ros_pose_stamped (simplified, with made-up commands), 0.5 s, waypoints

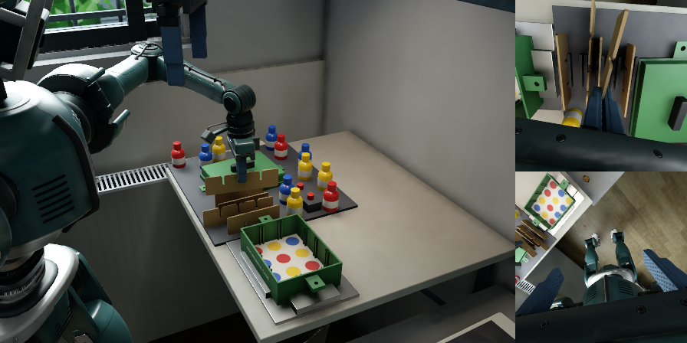R 351 -25 1410, 0 0 -100, 0 -100 0, 110. L 344 400 984, 0 0 -100, -37 93 0, 2. Base. Camera 529 -637 1597, -12 86 -49, 99 13 -1
right_pose: {position: {x: 0.3512, y: -0.0254, z: 1.4099}, orientation: {x: -1.000, y: 0.000, z: 0.000, w: 0.000}}
right_gripper: {position: 0.1100}
left_pose: {position: {x: 0.3438, y: 0.3997, z: 0.9839}, orientation: {x: -0.189, y: 0.982, z: -0.001, w: 0.002}}
left_gripper: {position: 0.0021}
base: {forward: 0.0000, left: 0.0000, turn_left: 0.000}

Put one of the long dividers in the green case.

right_pose: {position: {x: 0.3513, y: -0.0252, z: 1.4099}, orientation: {x: -1.000, y: 0.000, z: 0.000, w: 0.000}}
left_pose: {position: {x: 0.3924, y: 0.3134, z: 1.0067}, orientation: {x: 0.106, y: 0.994, z: -0.002, w: 0.000}}
left_gripper: {position: 0.0000}
base: {forward: -0.0002, left: -0.0001, turn_left: 0.000}
